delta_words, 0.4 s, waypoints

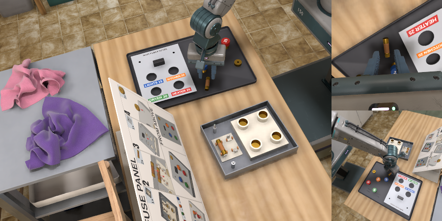R 31 936 758, -1 100 -1, -99 0 17, 30. Camera 999, -9 83 55, 99 11 0

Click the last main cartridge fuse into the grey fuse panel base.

R right 1 down 46 away 1 tipright 1
